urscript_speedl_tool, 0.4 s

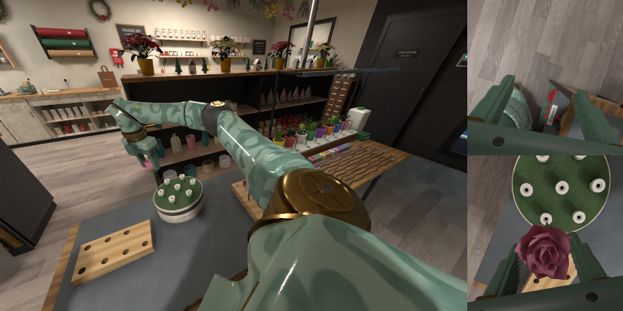R -316 349 481, 4 100 9, 93 -1 -36, 52. L -398 285 -190, -29 94 -20, -56 0 83, 71. Base. Head -66 32. Camera 617, 0 54 84, 100 0 0

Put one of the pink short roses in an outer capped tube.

speedl(in_tool([0.005, 0.002, 0.044, 0.01, 0.02, 0.00]), a=5) # right
rq_move(137) # right
speedl(in_tool([0.000, 0.000, 0.000, 0.00, 0.00, 0.00]), a=5) # left
rq_move(91) # left
set_base([0.000, 0.000, 0.000])
set_head([0.00, 0.00])
